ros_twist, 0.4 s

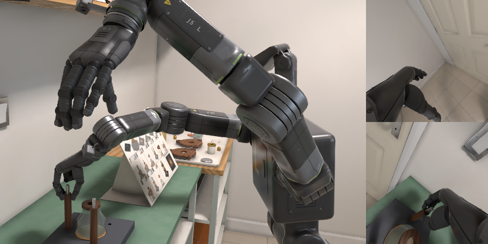R 660 68 133, 4 -1 -100, 98 -17 4, 11, tips 15 34 124, 24 61 125, 6 59 125, -10 43 56, -22 42 51. L 520 483 466, 0 0 -100, -47 -88 0, 96, tips 15 12 123, 21 -106 124, 4 -106 125, -13 -107 122, -28 -104 102. Base. Camera 404 1067 597, -5 -97 -23, -100 4 6

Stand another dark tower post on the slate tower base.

right_twist: {linear: {x: -0.002, y: 0.001, z: 0.004}, angular: {x: 0.00, y: 0.00, z: 0.00}}
right_gripper: {position: 0.000}
right_thumb: {thumb_x: -0.007, thumb_y: -0.050, thumb_z: 0.017}
right_index: {index_x: 0.006, index_y: 0.032, index_z: 0.012}
right_middle: {middle_x: 0.000, middle_y: 0.018, middle_z: 0.008}
right_ring: {ring_x: 0.000, ring_y: 0.000, ring_z: 0.000}
right_little: {little_x: 0.000, little_y: 0.000, little_z: 0.000}
left_twist: {linear: {x: 0.000, y: 0.000, z: 0.000}, angular: {x: 0.00, y: 0.00, z: 0.00}}
left_gripper: {position: 0.096}
left_thumb: {thumb_x: 0.000, thumb_y: 0.000, thumb_z: 0.000}
left_index: {index_x: 0.000, index_y: 0.000, index_z: 0.000}
left_middle: {middle_x: 0.000, middle_y: 0.000, middle_z: 0.000}
left_ring: {ring_x: 0.000, ring_y: 0.000, ring_z: 0.000}
left_little: {little_x: 0.000, little_y: 0.000, little_z: 0.000}
cmd_vel: {linear: {x: 0.000, y: 0.000}, angular: {z: 0.000}}
